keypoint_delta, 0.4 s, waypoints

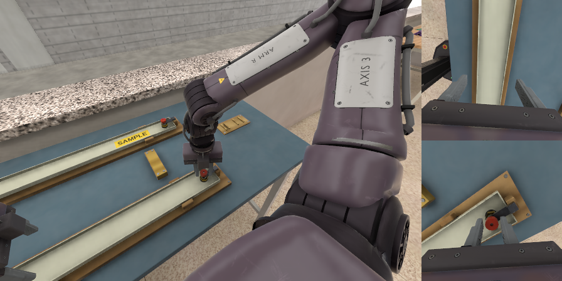R -22 470 326, 0 100 0, 100 0 8, 32. L -379 411 86, 0 100 0, -56 0 83, 92. Base. Camera 525, 0 70 71, 100 0 0

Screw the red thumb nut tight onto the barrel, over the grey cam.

R500501500533499504469499495 L500500500
